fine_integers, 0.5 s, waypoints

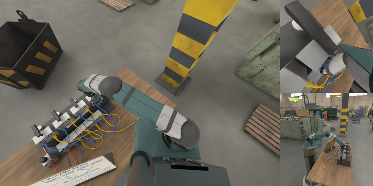R 300 557 997, -52 27 -81, 58 -59 -57, 26, tips 15 26 125, 21 67 125, 4 67 125. Base. Head 3 63. Camera 3 177 1812, 45 2 -89, 5 -100 0
29984,55703,99690,-23797,-10580,5304,2593,1537,2618,12453,2087,6713,12548,424,6710,12533,0,0,0,505,11000

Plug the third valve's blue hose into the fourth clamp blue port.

29570,55363,99941,-22938,-10131,3010,2546,1539,2638,12451,2081,6734,12577,421,6729,12563,-15,2,-2,511,11000
